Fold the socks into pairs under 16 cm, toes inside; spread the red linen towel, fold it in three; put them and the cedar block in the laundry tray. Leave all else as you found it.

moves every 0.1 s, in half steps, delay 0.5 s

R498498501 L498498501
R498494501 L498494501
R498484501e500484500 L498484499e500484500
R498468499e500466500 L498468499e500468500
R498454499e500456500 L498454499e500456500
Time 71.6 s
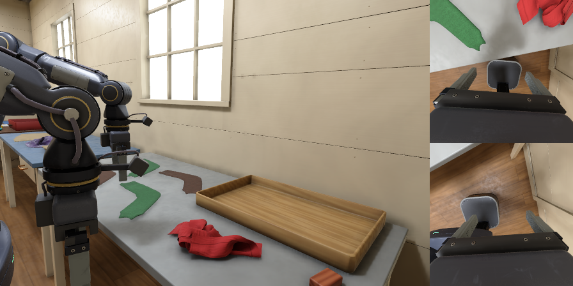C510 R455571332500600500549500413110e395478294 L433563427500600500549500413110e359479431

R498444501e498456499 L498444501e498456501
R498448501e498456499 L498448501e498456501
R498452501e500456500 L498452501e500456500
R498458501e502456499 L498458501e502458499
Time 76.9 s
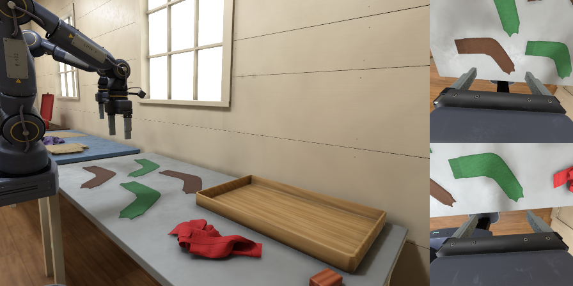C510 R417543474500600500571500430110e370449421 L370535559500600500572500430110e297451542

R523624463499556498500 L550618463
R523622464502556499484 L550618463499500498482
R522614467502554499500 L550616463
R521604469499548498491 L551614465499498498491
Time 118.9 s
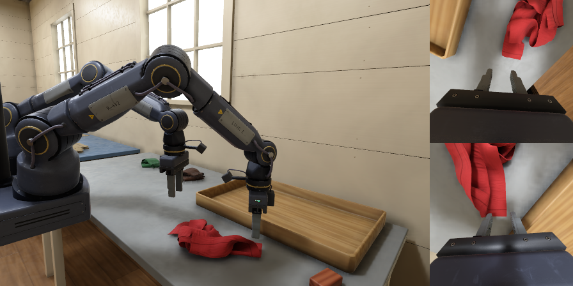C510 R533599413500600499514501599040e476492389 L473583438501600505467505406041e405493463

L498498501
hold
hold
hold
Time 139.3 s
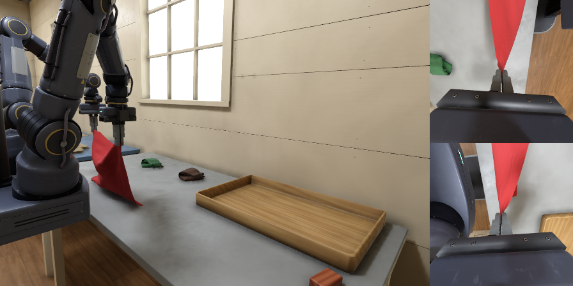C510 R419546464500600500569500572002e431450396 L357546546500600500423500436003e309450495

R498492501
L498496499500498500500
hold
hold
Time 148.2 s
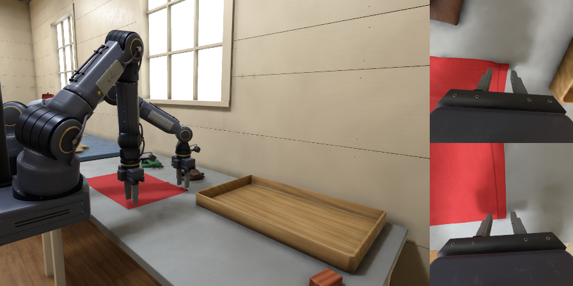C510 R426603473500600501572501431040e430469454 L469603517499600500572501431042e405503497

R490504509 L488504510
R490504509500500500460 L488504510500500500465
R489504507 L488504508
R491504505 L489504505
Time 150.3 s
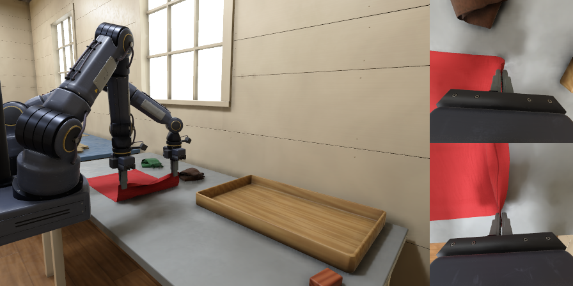C510 R414592485500600500572500431003e422463451 L456591528501600500572500430003e396488504

R442572553482500478500 L440570554480500479500
R452568544484500481500 L450566545483500482500
R462554535487500485500 L462554535485498483500
R475534523491500490500 L477534521490498488500
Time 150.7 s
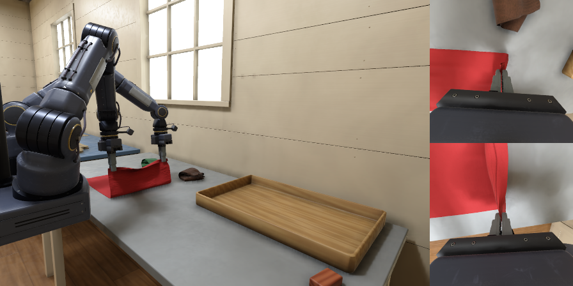C510 R397582501511599489571484432002e408466458 L440582544511599489571485431003e378478519

R483522513494500493527 L483522513494500493528
R490506509 L489506507
R491500507 L491498507
R495496504 L495494504
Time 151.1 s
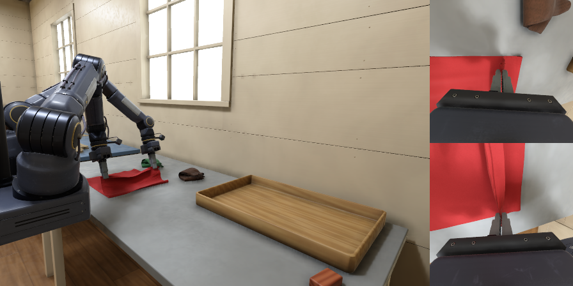C510 R385596512526593475567464435002e391486475 L427596556525594475567465435003e365488537

R498498501
hold
hold
hold
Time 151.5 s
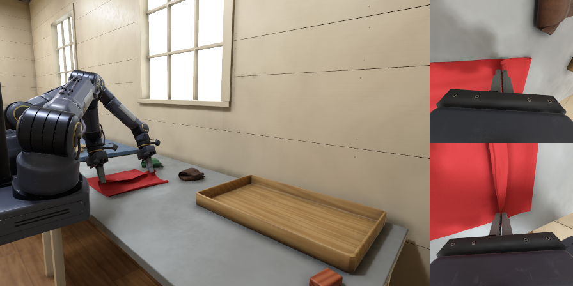C510 R380601516531590470565457437004e385497479 L423601560531590471565457437005e360494542

hold
hold
hold
R501498496
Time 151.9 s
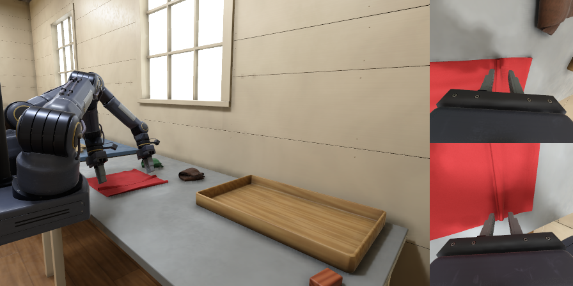C510 R380601517531591470565457437029e384497479 L422601561531591471565458437031e359493543

L501498498
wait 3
R498492501 L498494499
R493484504 L493486504
R485476513502500501500 L485476513502500501500
R475472521505500503504 L475470521503500503503
R457474539511500511500 L457474539510500512500
R438484554518500520509 L441484558518500520508
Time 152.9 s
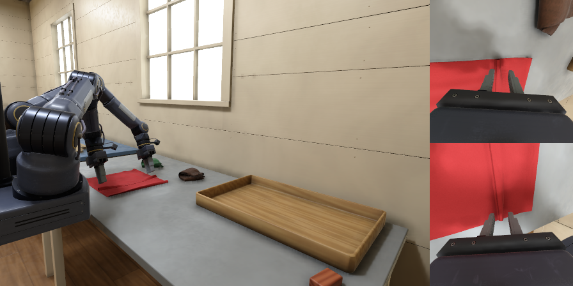C510 R380601517531591470565458437029e385497479 L422601561531591471565458437031e360493543

R424492571524500527500 L427492572526500526500
R417500577529500529503 L420498578529500529511
R416508577529500529500 L417506583529500529500
R417514577526500526500 L420514580526500526500
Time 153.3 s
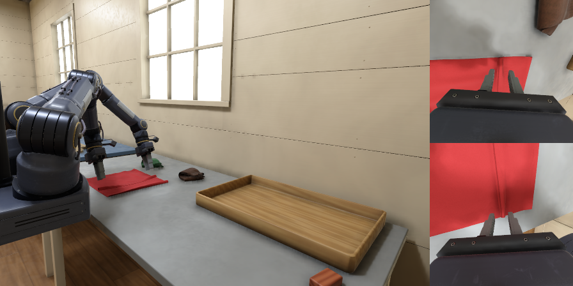C510 R377597520530591472565459436029e384496478 L419597564530591472566459437031e358491542

R432528562517500516500 L437526563515502517500
R448536545 L451534547
R473528522 L473526524502500501500
L491508507
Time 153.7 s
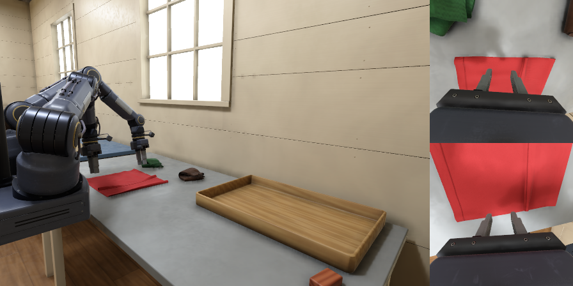C510 R362595534514598487570481432042e382499479 L405595578514598487571481432042e358487539

R501498498
hold
hold
R498508499 L499508496
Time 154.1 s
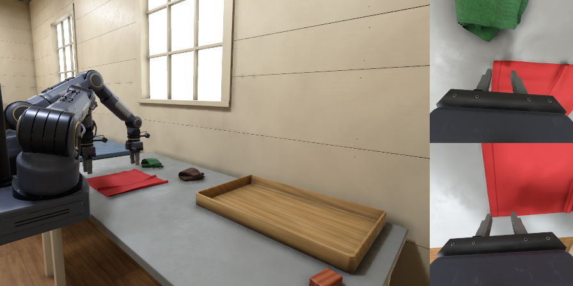C510 R348600548501600499572498430042e377513482 L391600592501600498571498430042e359491542

R498518499 L501518496
R498528499 L501528496
R498532501 L499530496
R498526501 L498526494
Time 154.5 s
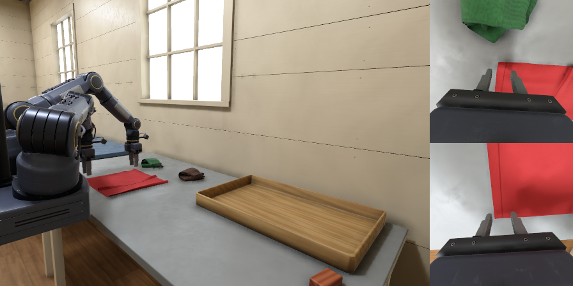C510 R347601549501600499572499430042e376515482 L390601593501600499572499430042e359492542

R499518498501500502486 L500516494500500500487
R502506493 L504506493
R508506490500500500472 L508504490500500500473
R509506487 L509504487
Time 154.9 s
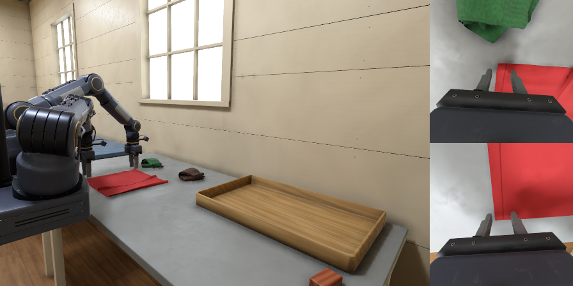C510 R346605549501600499572498430042e376519482 L390605593501600499572499430042e359494543

R511506487500500500462 L511504487501500502460
R509506487 L508504490
R509506487 L506504490
R509506487 L505504488
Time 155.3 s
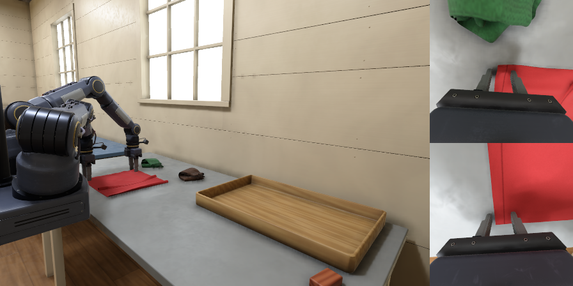C510 R346609549500600499572499430041e376522483 L390609593501600499572499431041e360496544

R511506487 L508504485
R509506489
hold
hold
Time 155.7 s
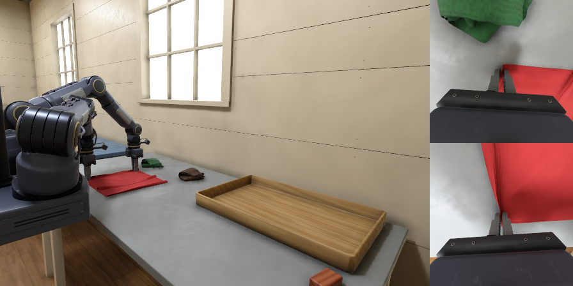C510 R348608548501600499572499430003e377518483 L393609591501600499572499430003e361496543

hold
R504504493 L500502494
R509492487 L507490488
R516474481 L514472482
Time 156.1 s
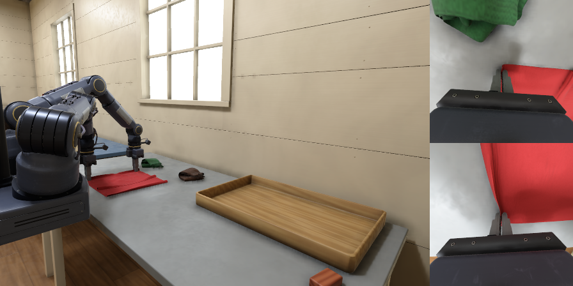C510 R349608546500600499572499430003e378515483 L394609589501600500572499430003e362495542

R527440472 L527440472
R539414460502500499500e546396477 L539414460
R549400451502500501500 L549398451502500501500
R555402443 L553400446503500503500
R565418434501500504500 L563420437507500509500
